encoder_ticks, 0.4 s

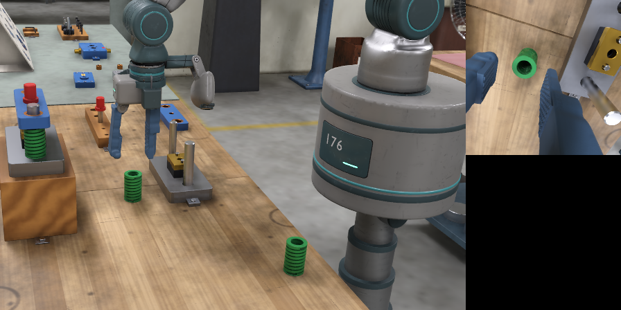R joints 13 45 99 0 36 -85, 585 -127 99, -1 0 -100, -95 30 1, 51. Torso joints 296. Base. Camera 1160 839 561, -59 -72 -38, -79 61 7
2195,2562,3174,2045,2459,1077,51,296,0,0,2048

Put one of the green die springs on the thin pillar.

2192,2582,3169,2051,2439,1075,51,296,0,0,2048
